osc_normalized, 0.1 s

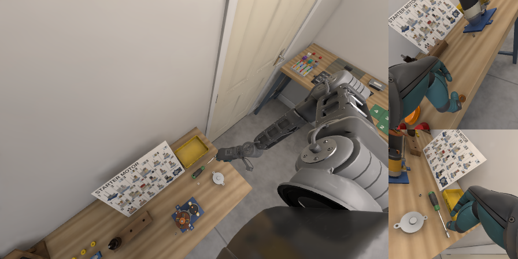R 220 -309 171, 0 0 -100, 84 55 0, 6, tips 15 31 125, 16 62 126, 6 44 74, -10 41 66. L 110 404 49, 0 -1 -100, -76 65 -1, 17, tips 17 -25 106, 17 -70 107, 6 -43 75, -10 -40 66. Base. Camera 200 -46 1026, 28 -32 -90, -75 -66 0

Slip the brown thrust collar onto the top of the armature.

[0.000, 0.000, 0.000, 0.000, 0.000, 0.000, 0.87, 0.000, 0.000, 0.000, 0.000, 0.000, 0.000, 0.000, 0.000, 0.000, 0.000, 0.000, 0.000, -0.002, 0.024, -0.017, 0.005, 0.002, 0.004, 0.65, 0.000, 0.000, 0.000, 0.000, 0.000, 0.000, 0.000, 0.000, 0.000, 0.000, 0.000, 0.000, 0.000, 0.000, 0.000]
